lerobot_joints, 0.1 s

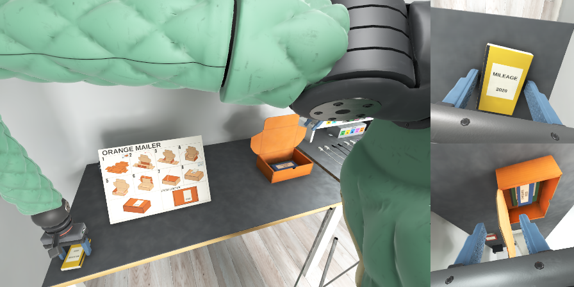R joints 63 27 -75 72 105 -74 -80, 857 -19 206, -27 56 -78, -90 -44 0, 50. L joints 48 102 -122 90 116 -18 -16, 120 905 13, -1 0 -100, -31 95 0, 70. Torso joints 865. Base. Camera -222 378 700, 85 11 -51, 13 -99 1
{"right_j1.pos": 63.3, "right_j2.pos": 26.8, "right_j3.pos": -75.5, "right_j4.pos": 71.7, "right_j5.pos": 105.2, "right_j6.pos": -74.4, "right_j7.pos": -80.4, "right_grip.pos": 46, "left_j1.pos": 47.6, "left_j2.pos": 102.3, "left_j3.pos": -122.2, "left_j4.pos": 90.4, "left_j5.pos": 115.7, "left_j6.pos": -17.6, "left_j7.pos": -15.9, "left_grip.pos": 64, "t1.pos": 864.7, "forward.pos": 0.0, "left.pos": 0.0, "turn_left.pos": 0.0}

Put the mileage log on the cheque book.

{"right_j1.pos": 63.3, "right_j2.pos": 26.9, "right_j3.pos": -75.5, "right_j4.pos": 71.7, "right_j5.pos": 105.2, "right_j6.pos": -74.4, "right_j7.pos": -80.4, "right_grip.pos": 46, "left_j1.pos": 47.6, "left_j2.pos": 102.4, "left_j3.pos": -122.3, "left_j4.pos": 90.6, "left_j5.pos": 115.7, "left_j6.pos": -17.3, "left_j7.pos": -15.9, "left_grip.pos": 64, "t1.pos": 864.7, "forward.pos": 0.0, "left.pos": 0.0, "turn_left.pos": 0.0}
